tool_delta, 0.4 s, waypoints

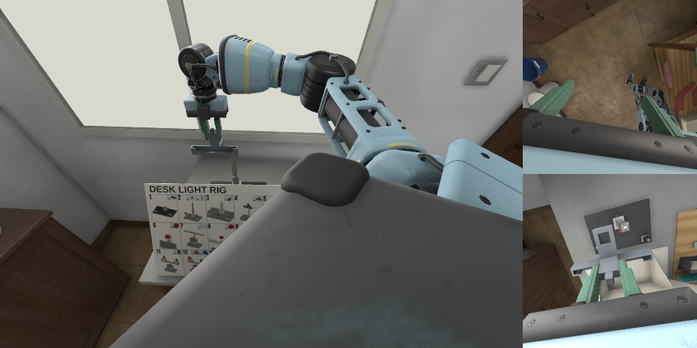R -154 319 521, 0 100 0, 100 0 -3, 29. L -559 225 -229, 0 100 0, 66 0 75, 110. Base. Head -49 43. Camera 1440, 0 68 73, 100 0 0

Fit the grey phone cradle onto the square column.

R502493502500500499471 L500500500 B500500500 E500500
